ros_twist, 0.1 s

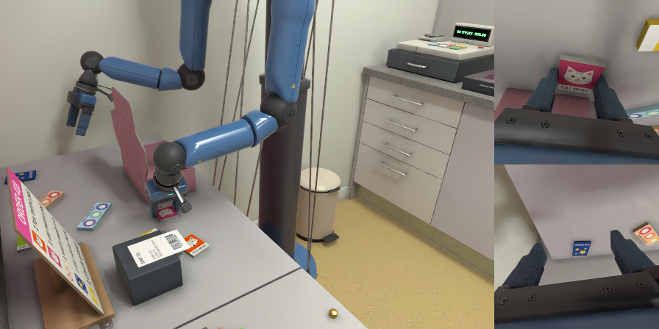R 478 -380 131, 42 0 -91, 0 100 0, 94. L 404 86 17, -8 -43 -90, 98 -18 0, 53. Base. Camera 769 899 608, -56 -69 -46, -78 63 0

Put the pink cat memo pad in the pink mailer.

right_twist: {linear: {x: 0.000, y: 0.000, z: 0.000}, angular: {x: 0.00, y: 0.00, z: 0.00}}
right_gripper: {position: 0.094}
left_twist: {linear: {x: 0.000, y: 0.000, z: 0.000}, angular: {x: 0.00, y: 0.00, z: 0.00}}
left_gripper: {position: 0.046}
cmd_vel: {linear: {x: 0.000, y: 0.000}, angular: {z: 0.00}}
